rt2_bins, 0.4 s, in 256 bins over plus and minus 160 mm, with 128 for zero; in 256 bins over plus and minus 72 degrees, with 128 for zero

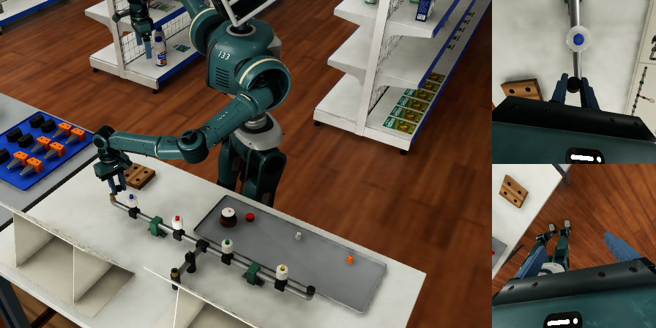R 300 -297 1226, 0 0 -100, 0 -100 0, 110. L 555 133 956, -4 11 -99, 96 28 -1, 24. Base. Camera 721 1441 2127, -34 -68 -65, -90 44 1

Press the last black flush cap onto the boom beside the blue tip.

0 128 128 128 128 128 128 0 83 110 109 148 133 128 225 128 128 128
